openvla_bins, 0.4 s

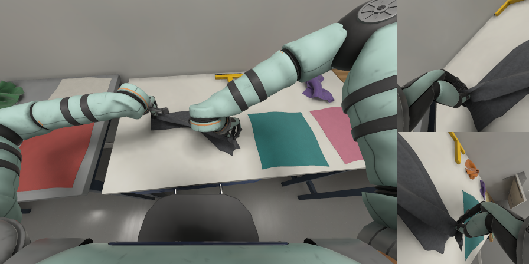R 124 18 488, 26 69 67, 71 -61 35, 0, tips 16 39 103, 18 50 106, 2 40 102. L -176 -74 540, 0 50 87, 17 86 -49, 0, tips 15 -38 102, 18 -49 105, 6 -46 104. Base. Head 0 50. Camera 1305, 0 -50 -87

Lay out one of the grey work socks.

125 140 134 129 128 128 0 128 128 128 128 128 128 128 128 128 125 141 134 128 128 128 0 128 128 128 128 128 128 128 128 128 128 128 128 128 128
